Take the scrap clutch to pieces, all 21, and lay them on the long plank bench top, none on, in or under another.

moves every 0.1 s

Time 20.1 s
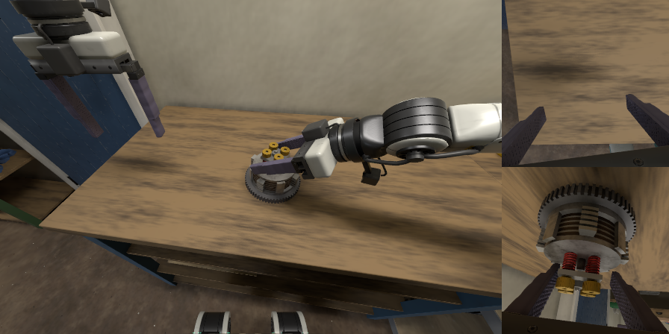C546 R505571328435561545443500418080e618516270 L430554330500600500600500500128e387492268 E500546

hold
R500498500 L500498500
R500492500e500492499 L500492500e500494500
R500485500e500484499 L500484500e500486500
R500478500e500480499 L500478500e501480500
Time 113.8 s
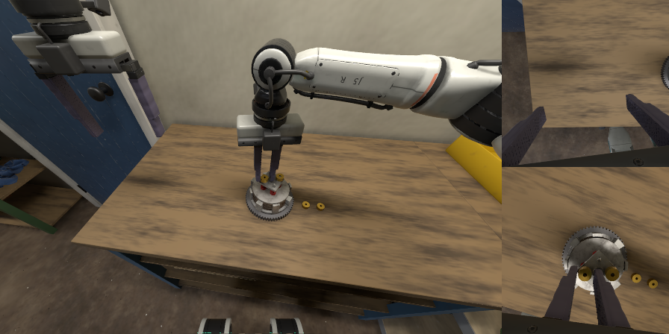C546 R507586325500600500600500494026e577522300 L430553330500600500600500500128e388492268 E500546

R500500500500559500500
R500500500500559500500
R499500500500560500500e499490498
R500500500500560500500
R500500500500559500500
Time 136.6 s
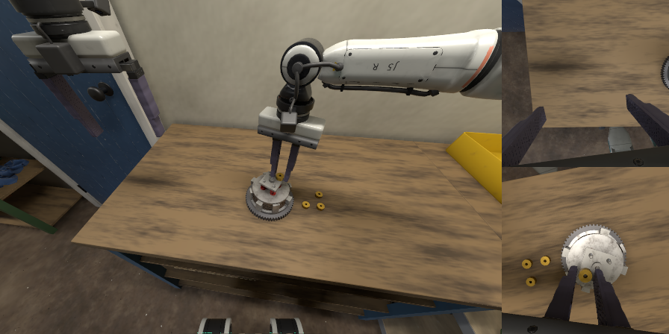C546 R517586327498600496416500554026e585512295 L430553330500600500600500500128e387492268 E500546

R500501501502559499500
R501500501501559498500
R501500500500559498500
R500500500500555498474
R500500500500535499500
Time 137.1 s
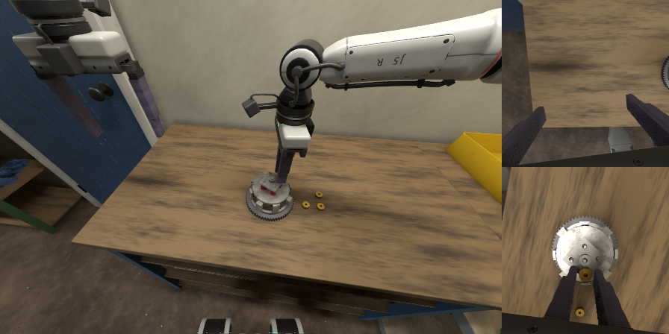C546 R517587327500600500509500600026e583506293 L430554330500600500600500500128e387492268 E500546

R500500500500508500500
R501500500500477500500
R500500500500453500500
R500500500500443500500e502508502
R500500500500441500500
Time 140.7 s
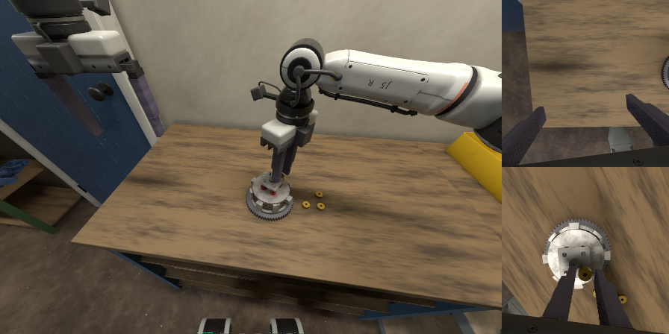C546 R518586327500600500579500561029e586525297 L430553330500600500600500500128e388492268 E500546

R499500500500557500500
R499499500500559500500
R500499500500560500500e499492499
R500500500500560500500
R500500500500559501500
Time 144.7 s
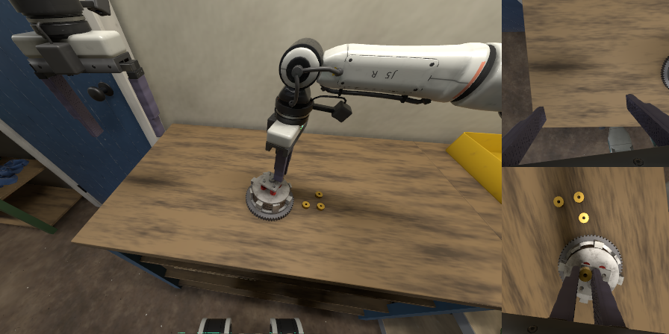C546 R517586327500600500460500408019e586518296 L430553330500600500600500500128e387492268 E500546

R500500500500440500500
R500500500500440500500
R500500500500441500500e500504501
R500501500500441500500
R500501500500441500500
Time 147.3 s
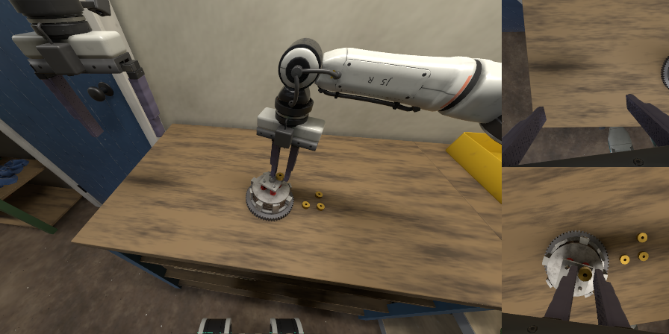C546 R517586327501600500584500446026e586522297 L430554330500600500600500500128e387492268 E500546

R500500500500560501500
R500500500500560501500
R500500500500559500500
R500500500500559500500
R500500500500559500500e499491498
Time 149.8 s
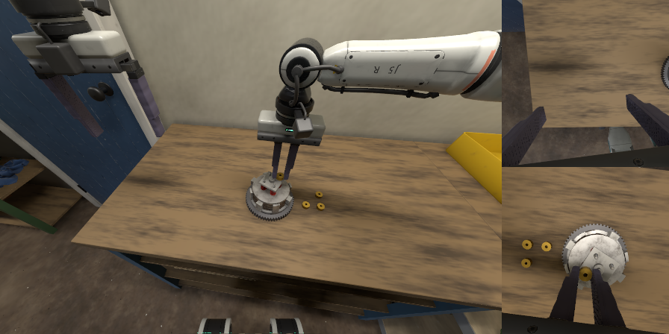C546 R517586327500600500400500506020e585514295 L430553330500600500600500500128e388492268 E500546

R500500499500441500500
R500500499500441500500
R501500499500441500500
R501500500500440500500
R501500500500440499500
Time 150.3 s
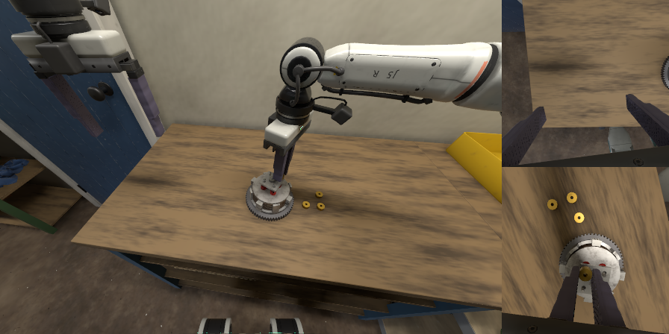C546 R517586327499600500451500413020e586518296 L430553330500600500600500500128e388492268 E500546

R501500500500441499500e498504502
R501500500500441499500
R501500500500441500500
R501500500500441500500
R501500500500440500500
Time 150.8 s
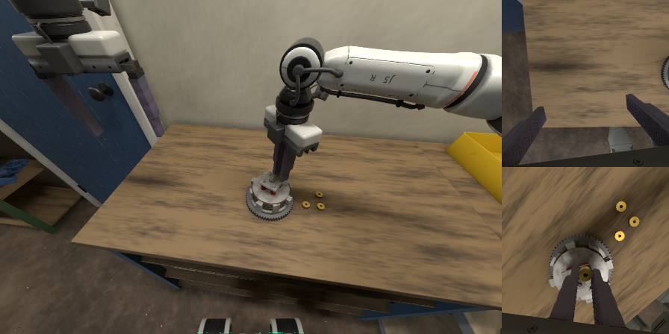C546 R517586327500600500556500417020e586522297 L430553330500600500600500500128e388492268 E500546

R501500500500440500500e499503501
R500500500500441500500
R500500500501441500500
R500499500501441500500
R500498500500441499500
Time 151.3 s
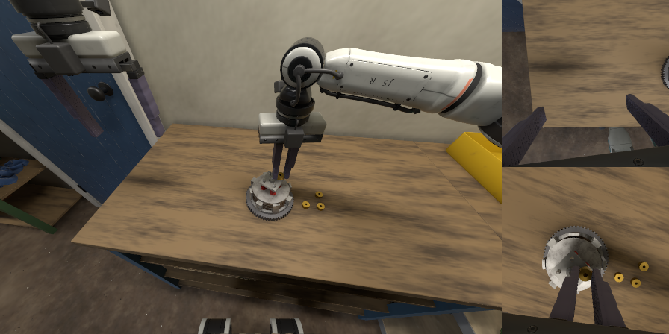C546 R517586327499600500599501515020e586524297 L430553330500600500600500500128e387492268 E500546

R500498500500441499500
R500499500500444500500e500501500
R500499500500465500500
R500499500500488500500
hold
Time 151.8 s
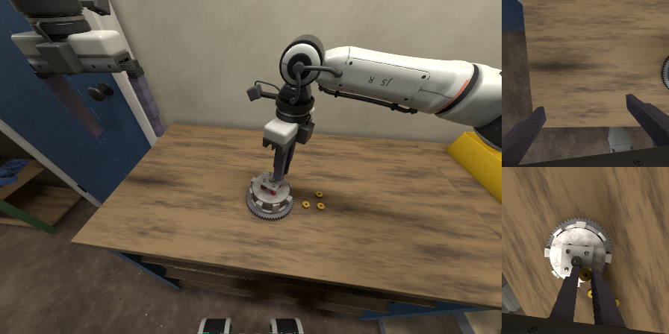C546 R517585327500600500561500579020e586525298 L430553330500600500600500500128e388492268 E500546

hold
R508493501500503500500
R519487503500508500500
R538491506500515499500
R547503506500519500500
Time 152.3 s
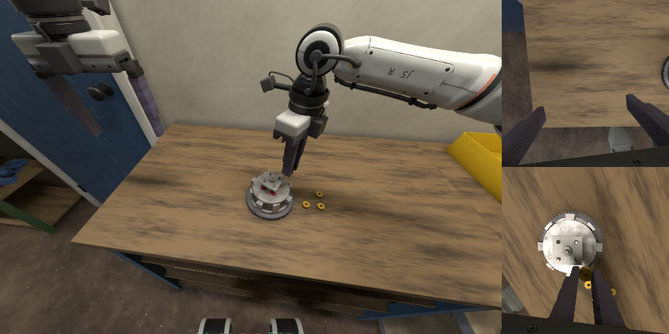C546 R526582328500600500570500571020e592524295 L430553330500600500600500500128e388492268 E500546

R543521506500517500500
R530536504500512500500
R517543503500507499500
R508544501500503499500
R503539501e501514500
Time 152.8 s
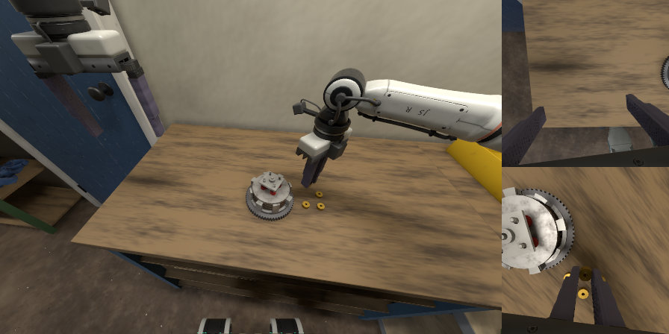C546 R540600330500600500583500555019e603533289 L430553330500600500600500500128e387492268 E500546

R501532500e501511500
R500522500e500508500
R499513500500500501510
R500506500500500500508
hold
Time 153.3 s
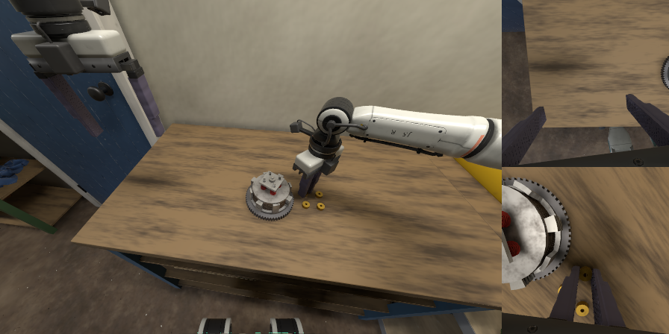C546 R540611330500600500583500555020e603537289 L430553330500600500600500500128e388492268 E500546

hold
hold
hold
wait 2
R500486500
R499472500500501500500
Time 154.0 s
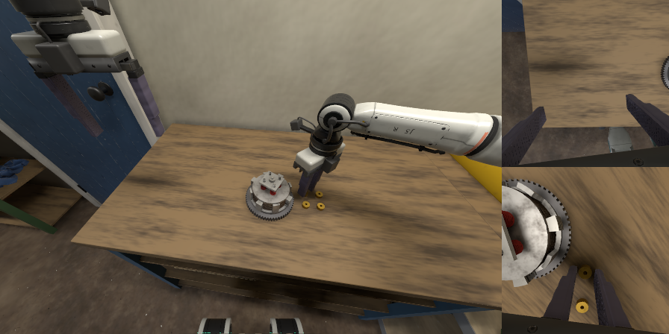C546 R541607330500600500583500555028e603536289 L430553330500600500600500500128e388492268 E500546

R497462500500503500500
R494456499500507500500
R486455498500517500500
R477459497500527500539
R469472495499537500500
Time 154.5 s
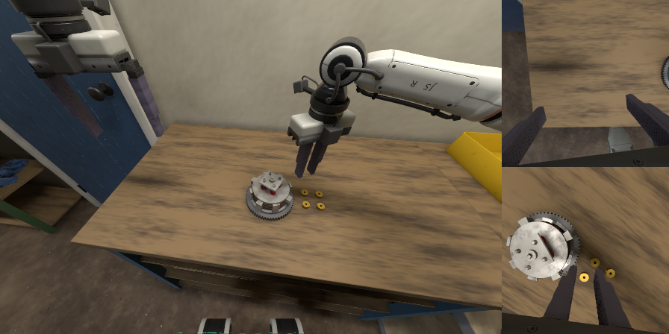C546 R533585329500600500597500526028e599526291 L430553330500600500600500500128e388492268 E500546

R463485494499545500500e473485513
R460495494500549500500e470487513
R461499495500547500500
R469500495500538501500
R479500497501527501500
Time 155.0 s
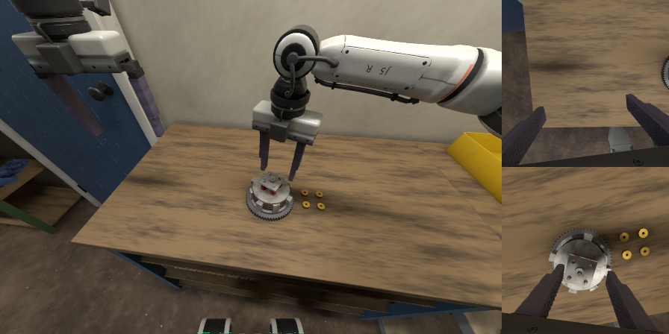C546 R514582326500600500586500449067e584521298 L430553330500600500600500500128e388492268 E500546

R490500499500514500500
R497500500500505500500
hold
hold
R500512499
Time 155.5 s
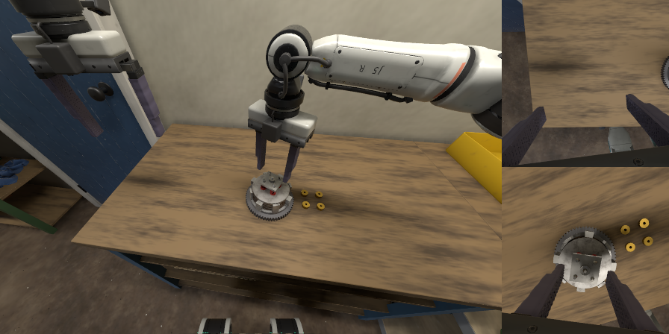C546 R512583326500600500581500442067e581520298 L430553330500600500600500500128e388492268 E500546

R499522499
R500521499
R500514500500499501500
R500507500
hold
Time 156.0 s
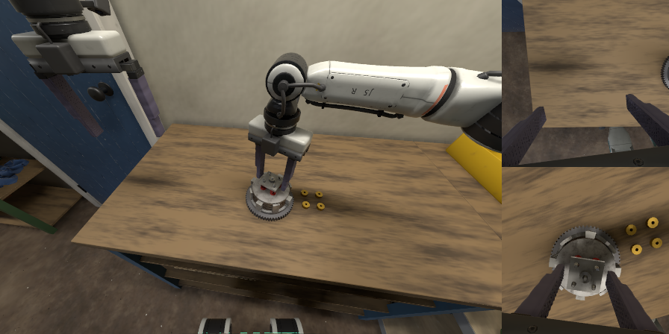C546 R512591326500600500582500443067e582525299 L430553330500600500600500500128e388492268 E500546

hold
R500500500500500500460
R500500500500500500460
R500500500500500500460
hold
R500500500500500500460
R500500500500500500490
R500498500500500500490
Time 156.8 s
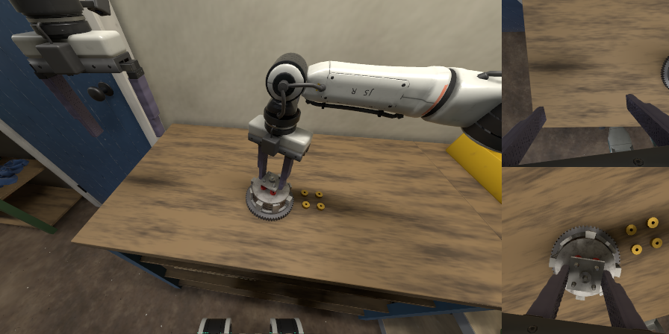C546 R512591326500600500582500443051e582525299 L430553330500600500600500500128e388492268 E500546

R500488500500500500490
R500479500
R500484500
R500494500
hold
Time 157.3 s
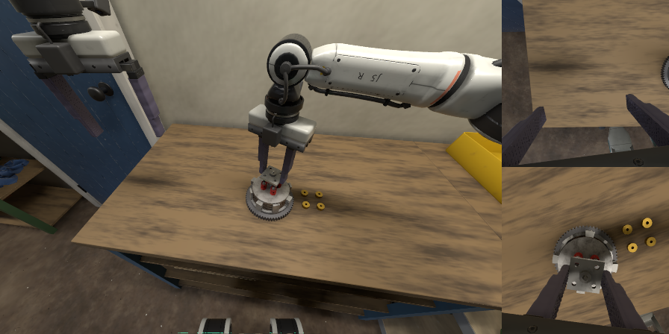C546 R512585326500600500582500443051e582522298 L430553330500600500600500500128e388492268 E500546

hold
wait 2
R513498504
R527497508
R541497512
R549499515e532501485
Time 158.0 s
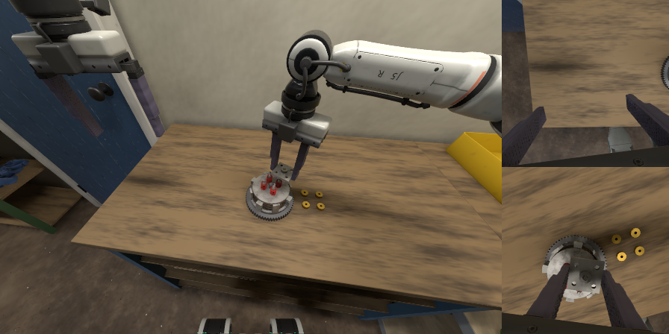C546 R522584329499600500582501443051e590522295 L430553330500600500600500500128e387492268 E500546

R553500516e532501483
R554500517e529503483
R554501517500501499500e526504483
R553504516e523506484
R551509515500500499500e520507485
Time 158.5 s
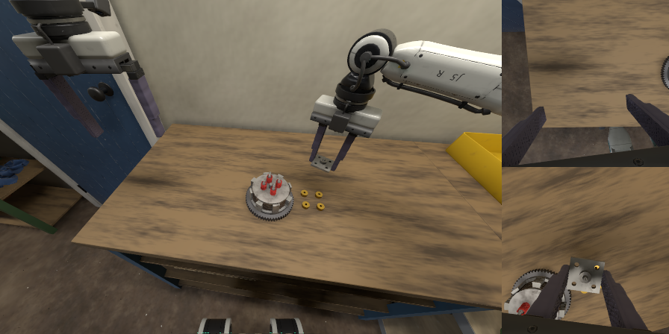C546 R552585338499600500582500442051e606525286 L430554330500600500600500500128e387492268 E500546

R548515514e517509487
R541523513e513511490
R533531511e510513492
R523537507e506514496
R514539504
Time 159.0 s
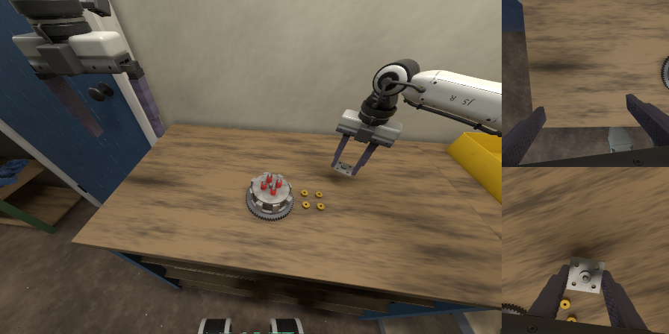C546 R572599344500600499582500442051e612531281 L430554330500600500600500500128e387492268 E500546

R506536502
R502531501
R500521500
R499512500500500500513
R499505500
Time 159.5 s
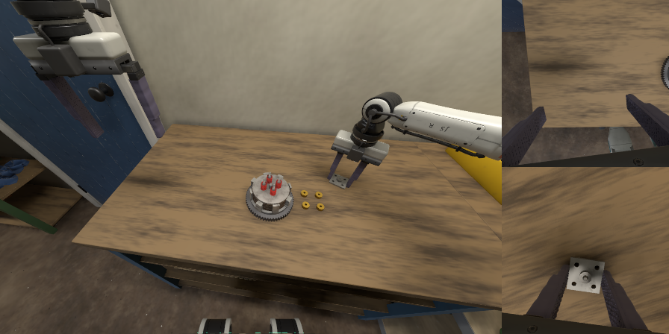C546 R574614344500600499582500442051e612537281 L430554330500600500600500500128e387492268 E500546

hold
hold
hold
hold
R500497500
R500494500500500500460
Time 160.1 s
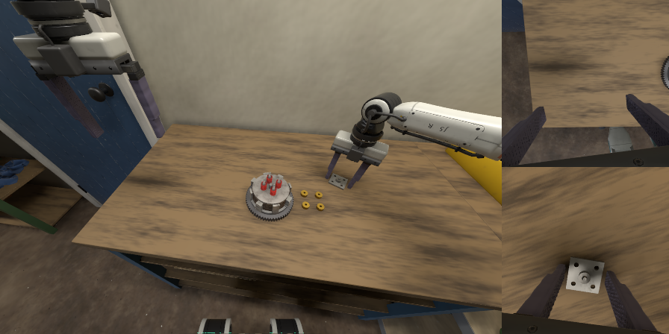C546 R574613345500600500582500443064e612537281 L430554330500600500600500500128e387492268 E500546

R500494500500500500460
R500498500500500500460
R500500500500500500460
R500500500500500500470
hold
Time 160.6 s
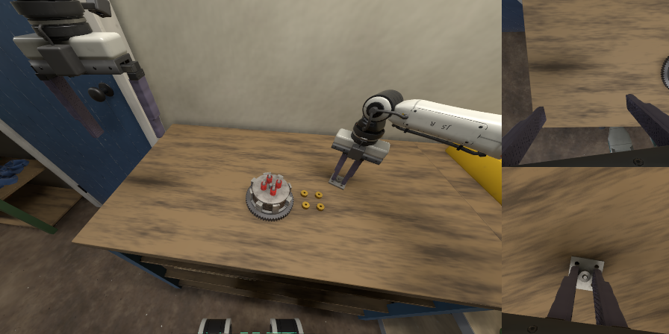C546 R574612345500600500582500443017e612537281 L430554330500600500600500500128e387492268 E500546

hold
hold
hold
R501495500
R500490500
R500485500
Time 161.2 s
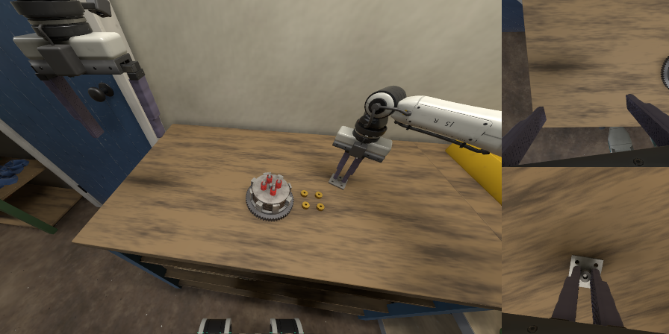C546 R574609345500600500582500443017e613536281 L430554330500600500600500500128e387492268 E500546

R500485500
R500490500
hold
hold
hold
R487500504
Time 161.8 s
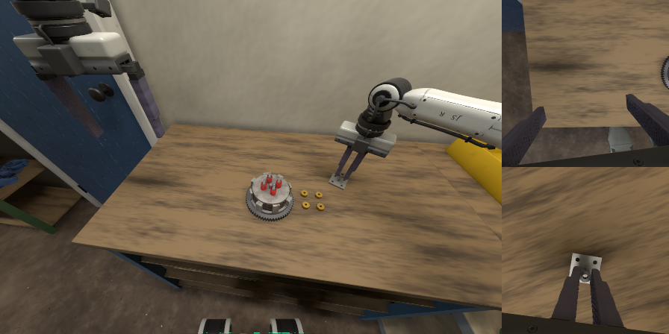C546 R574606345500600500582500442017e613534280 L430554330500600500600500500128e387492268 E500546

R473500509
R462501513
R459504513
R473513509
R491520503
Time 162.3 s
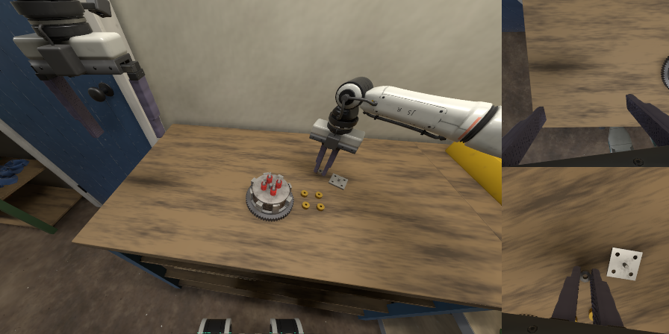C546 R557608350500600499582499443017e601536290 L430554330500600500600500500128e388492268 E500546

R500518500e501504500
R501512500501500500511
hold
hold
hold
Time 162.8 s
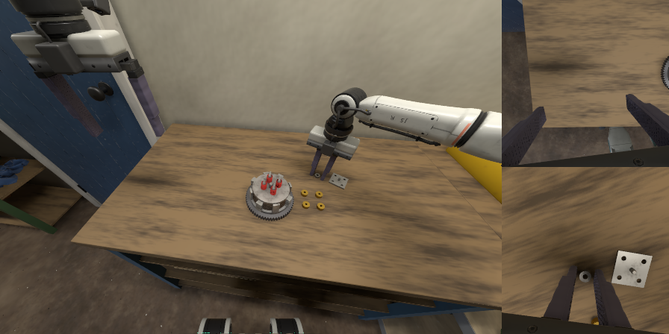C546 R557613350500600500582500442028e601537290 L430553330500600500600500500128e388492268 E500546

hold
hold
R500484500
R499466500
R494452498500497500500
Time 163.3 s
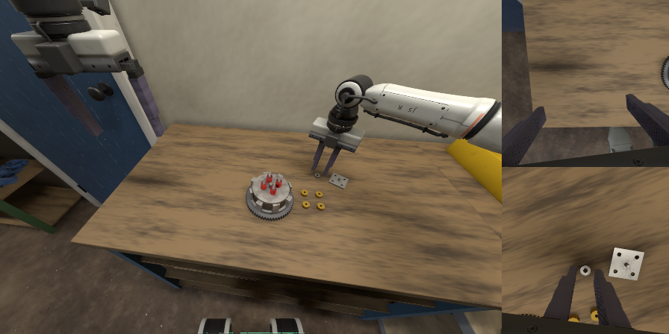C546 R556604350500600500582500443028e602534290 L430553330500600500600500500128e388492268 E500546

R487448495499493500500
R474452490499487500500
R461461485500482500500
R451475481500477500500
R444488479500473500500
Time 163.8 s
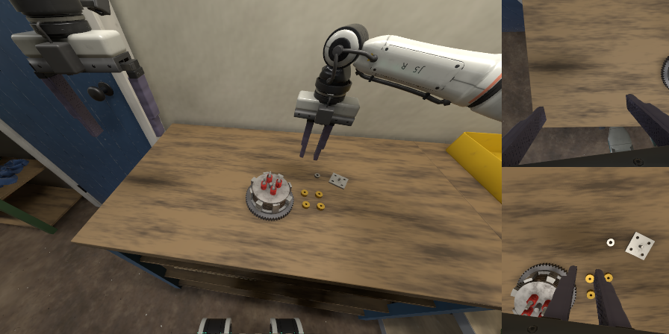C546 R537583343500600500596500472028e595524293 L430553330500600500600500500128e388492268 E500546

R441496479500471500500e469493514
R442499479499472500500
R451500481499476500500
R463501486500482500500
R480500492500490501500
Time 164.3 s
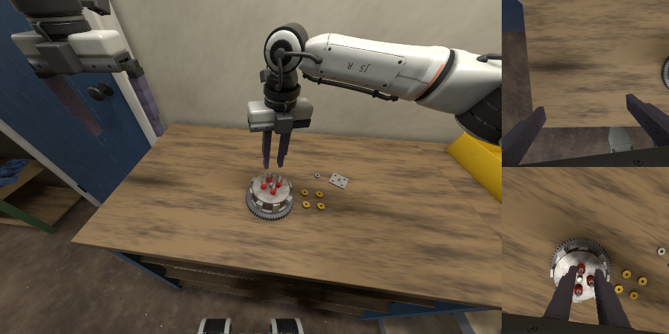C546 R511582333501600500599499516028e578522300 L430553330500600500600500500128e388492268 E500546

R493500497
hold
hold
R501517501
R501533501
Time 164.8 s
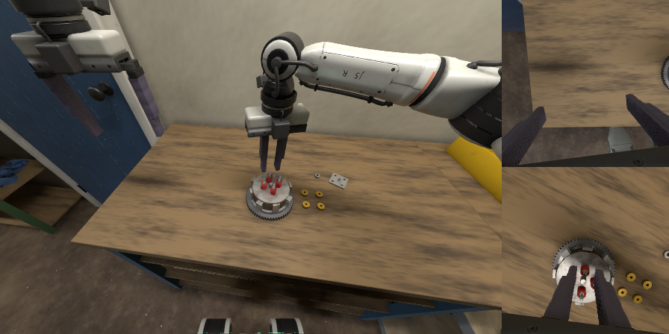C545 R511587333500600500599500517028e578523300 L430553330500600500600500500128e388492268 E500546

R501532501
R500521501
R499511500
hold
hold
R500500500500500500472
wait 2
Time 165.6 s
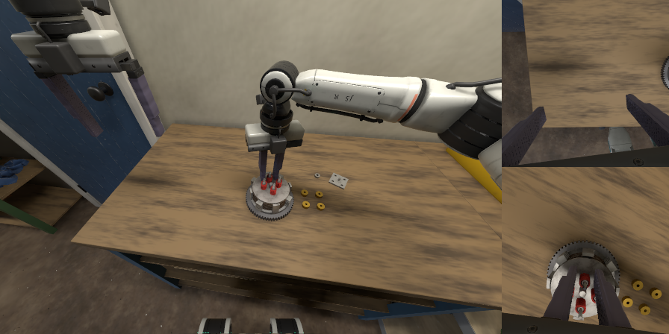C546 R511595333500600500599500517028e578529301 L430553330500600500600500500128e388492268 E500546

hold
hold
hold
R500498500
R500490500
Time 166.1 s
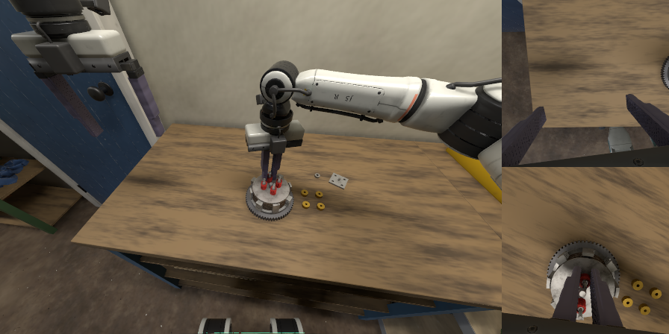C546 R511595333500600500599500517016e578529301 L430553330500600500600500500128e388492268 E500546

R500480500
R500472500
R500470500
R500481500
R500494500
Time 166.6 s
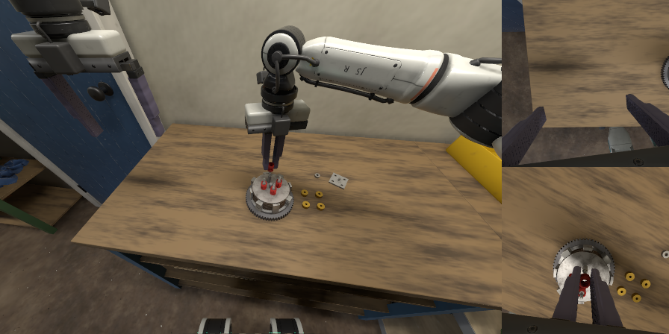C546 R511583333500600500599500517016e578523300 L430553330500600500600500500128e388492268 E500546

R501500500
hold
R503500500
R514498503
R529497506
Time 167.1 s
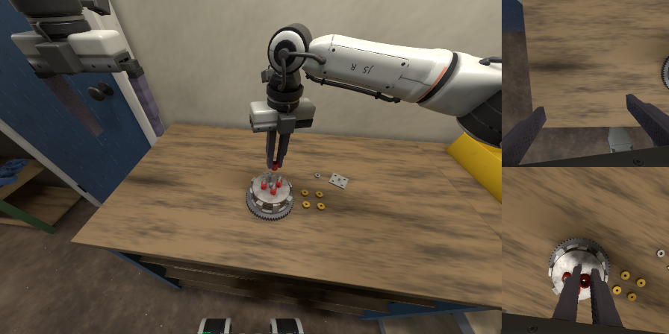C546 R515582334500600500599500517016e580523299 L430553330500600500600500500128e388492268 E500546

R543497508
R553500510e536500485
R556504511
R554510510
R547522509
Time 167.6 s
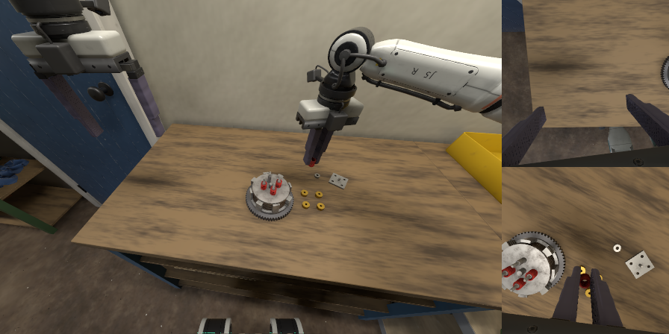C546 R543585339499600500599501517016e598525291 L430553330500600500600500500128e387492268 E500546

R537532507
R525540505
R514543503
R506540502
R501534500
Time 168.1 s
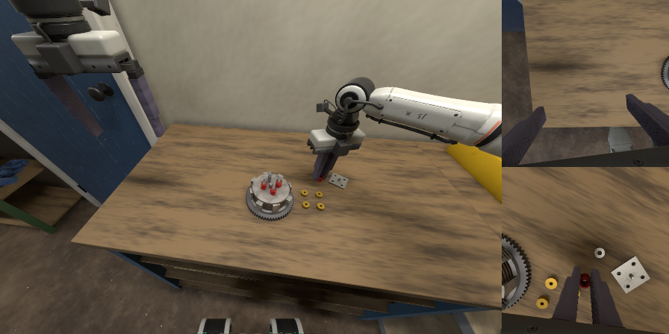C546 R553607341500600500599500517016e605535287 L430553330500600500600500500128e387492268 E500546

R499523500
R499513500501500500510
R500505500
R500502500500500500500
hold
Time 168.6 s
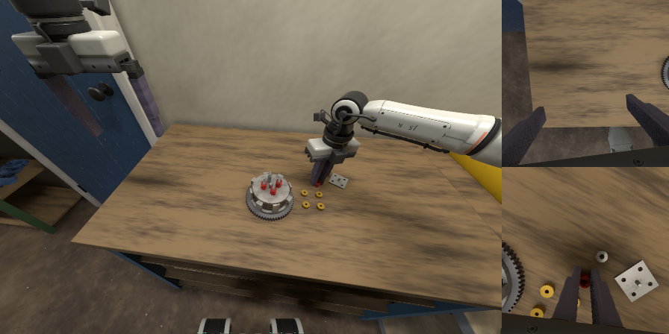C546 R553612341500600500599500517019e605538287 L430553330500600500600500500128e388492268 E500546

hold
R500500500
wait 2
R500484500
R500468500
R497456498e499477500
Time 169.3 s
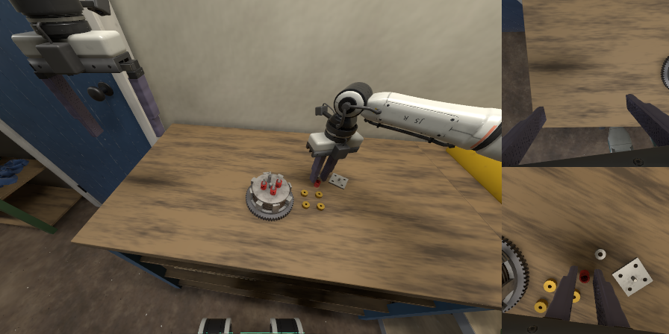C546 R553605341500600500599500517026e605535287 L430553330500600500600500500128e388492268 E500546

R491452495
R479454489
R468462482
R458476476
R452488473
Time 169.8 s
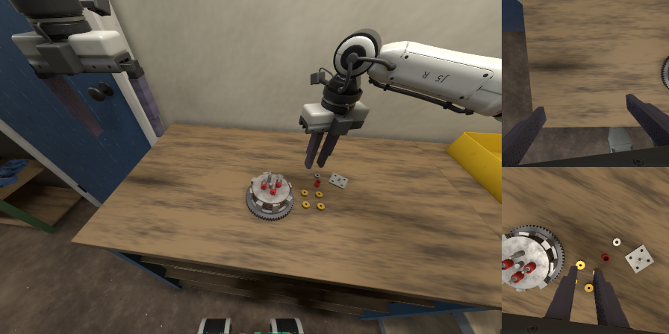C546 R539584334500600500599500517026e600525290 L430553330500600500600500500128e388492268 E500546

R449495472
R449499472
R456501476
R466500481
R481500489
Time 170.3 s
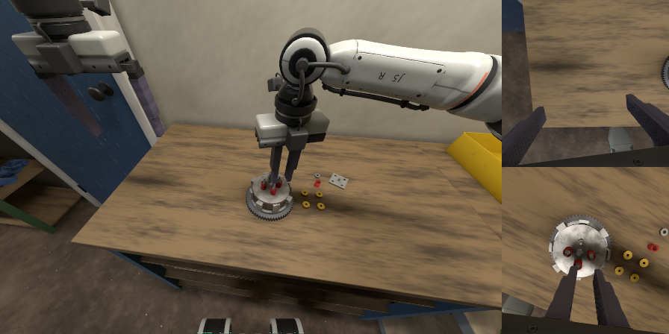C546 R515583320501600500599499517026e586522297 L430553330500600500600500500128e388492268 E500546

hold
hold
hold
R500517500e502504500
R500533500
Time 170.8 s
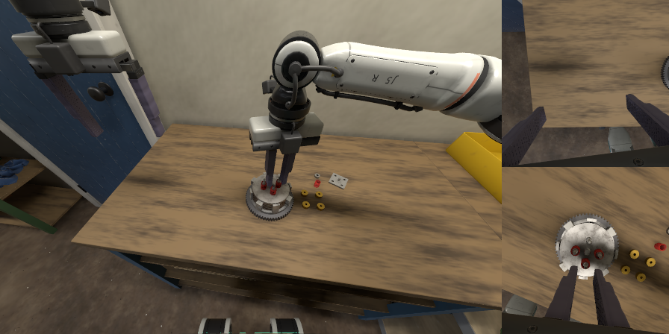C546 R513585319500600500599500517026e585523298 L430553330500600500600500500128e388492268 E500546

R500532500
R500522501
R500510501
R500503500
hold
R500500500500500500474
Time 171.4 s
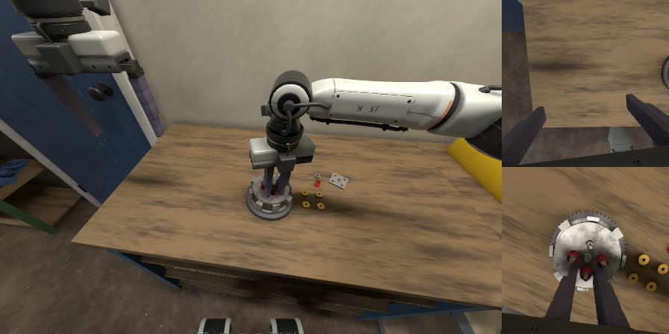C546 R513596319500600500599500517026e585528298 L430553330500600500600500500128e388492268 E500546

hold
hold
hold
hold
hold
R500498500
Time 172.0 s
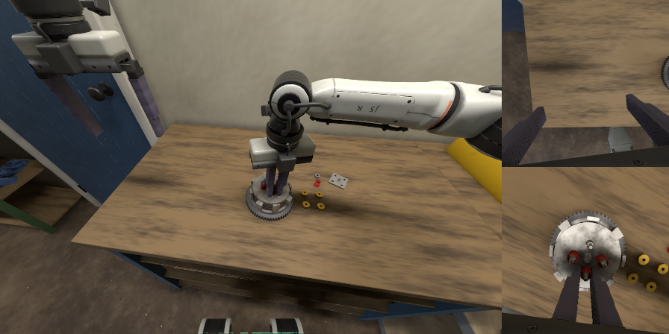C546 R513595319500600500599500517016e585528298 L430553330500600500600500500128e388492268 E500546

R500490500
R500481500
R500473500
R500470500
R500480499
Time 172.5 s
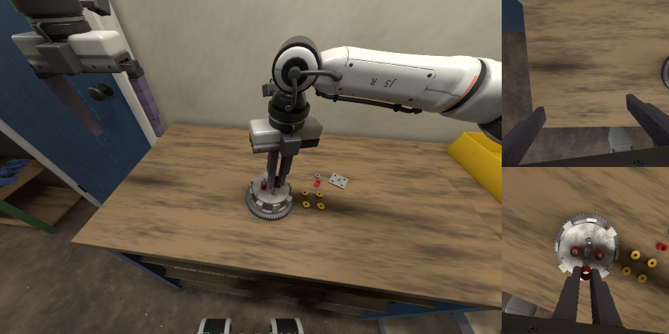C546 R513583320500600500599500517016e585523298 L430553330500600500600500500128e388492268 E500546

hold
hold
hold
hold
R510499508
R522497516
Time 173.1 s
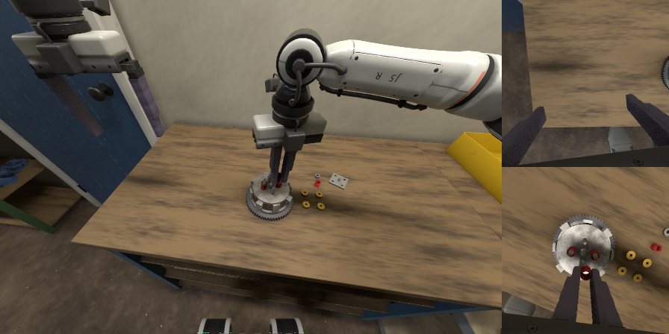C546 R516583322500600500599500517016e586522297 L430553330500600500600500500128e388492268 E500546

R534498524
R541500529
R542507530
R539515528
R531526522
